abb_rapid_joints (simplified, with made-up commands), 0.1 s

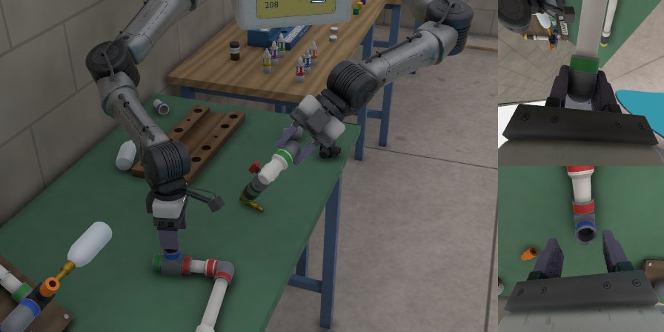R joints 58 43 -71 69 68 -78 -51, 598 -369 916, 2 -2 -100, 97 -25 2, 59. L joints 80 9 -89 69 96 -35 -151, 645 -131 1116, 27 -74 -61, 49 65 -58, 34. Torso joints 453. Base. Camera 1644 -344 1730, -84 11 -53, 15 99 -3
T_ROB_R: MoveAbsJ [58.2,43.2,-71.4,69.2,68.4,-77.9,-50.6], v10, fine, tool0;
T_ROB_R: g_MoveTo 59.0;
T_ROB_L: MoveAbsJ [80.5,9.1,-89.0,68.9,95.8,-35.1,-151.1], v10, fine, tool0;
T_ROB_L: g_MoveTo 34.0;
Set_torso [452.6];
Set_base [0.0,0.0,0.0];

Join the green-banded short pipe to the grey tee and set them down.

T_ROB_R: MoveAbsJ [57.6,41.5,-70.6,64.3,69.2,-76.9,-49.6], v200, fine, tool0;
T_ROB_L: MoveAbsJ [80.3,9.1,-88.8,68.8,96.2,-35.3,-151.3], v20, fine, tool0;
T_ROB_L: g_MoveTo 0.0;
Set_base [-0.2,0.1,0.0];
